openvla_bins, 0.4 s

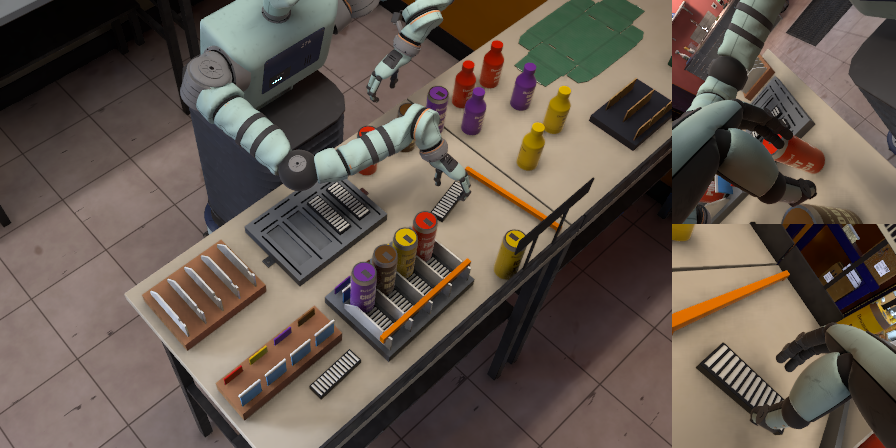R 270 -84 1821, -1 57 82, 81 49 -32, 50, tips 13 8 105, 20 71 106, 5 71 105. L 113 -318 1828, 0 57 82, 74 -56 38, 46, tips 13 -10 105, 20 -69 105, 6 -69 105. Base. Camera 1511, 0 -57 -82

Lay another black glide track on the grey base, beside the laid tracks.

131 132 137 128 128 128 159 128 128 128 128 128 128 128 128 128 128 128 128 128 128 128 147 128 128 128 128 128 128 128 128 128 128 128 128
